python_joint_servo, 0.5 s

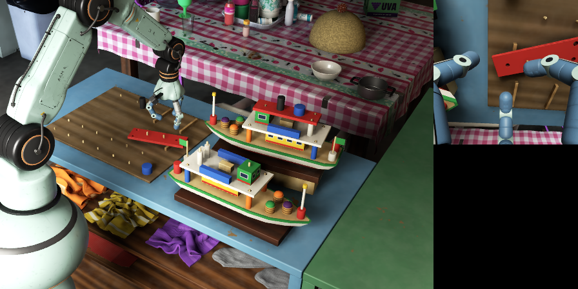R joints 8 29 100 1 46 -74, 497 -69 144, -1 0 -100, 42 91 0, 54, tips 0 -44 146, 27 16 134, -26 15 134. Torso joints 310. Base. Camera -726 -1010 1124, 70 43 -57, 54 -84 3
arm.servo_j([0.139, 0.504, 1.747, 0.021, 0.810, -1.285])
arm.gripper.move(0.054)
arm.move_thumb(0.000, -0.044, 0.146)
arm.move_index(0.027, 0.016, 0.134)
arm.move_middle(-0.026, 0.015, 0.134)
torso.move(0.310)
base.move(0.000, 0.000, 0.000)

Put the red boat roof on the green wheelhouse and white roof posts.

arm.servo_j([0.041, 0.696, 1.666, 0.017, 0.695, -1.392])
arm.gripper.move(0.025)
arm.move_thumb(0.000, -0.025, 0.133)
arm.move_index(0.015, 0.008, 0.133)
arm.move_middle(-0.015, 0.009, 0.132)
